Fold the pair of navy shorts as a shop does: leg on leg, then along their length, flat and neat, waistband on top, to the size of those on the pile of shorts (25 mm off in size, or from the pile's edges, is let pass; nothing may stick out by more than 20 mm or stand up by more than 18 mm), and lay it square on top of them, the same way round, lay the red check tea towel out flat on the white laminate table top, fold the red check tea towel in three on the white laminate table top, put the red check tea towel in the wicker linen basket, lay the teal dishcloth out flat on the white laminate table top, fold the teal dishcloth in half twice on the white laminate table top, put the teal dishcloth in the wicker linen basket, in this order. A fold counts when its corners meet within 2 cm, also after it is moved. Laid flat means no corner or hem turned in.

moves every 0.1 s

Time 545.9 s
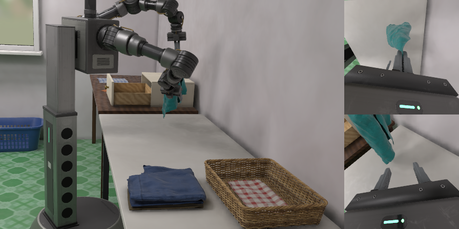C514 R517615805528560575594500465060e522552695 L516556852511599507599490492002e446485857

L501500500
R499500500 L501500500500498500500
hold
hold
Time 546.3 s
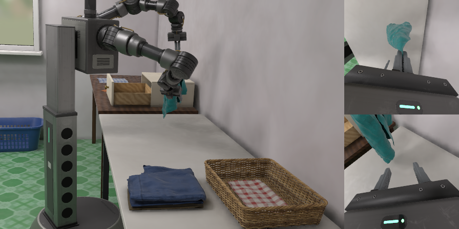C514 R517615805528559576594500466060e521553694 L517556852510599507599490495002e446486855

L499499500
hold
hold
hold
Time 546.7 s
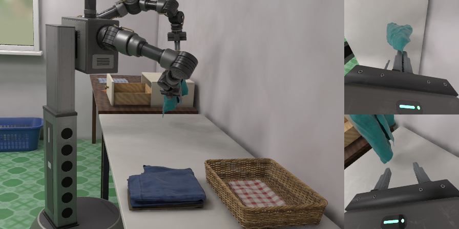C514 R517615805528559576594500466060e521553695 L517556852510599507599490495002e446486855

hold
hold
hold
hold
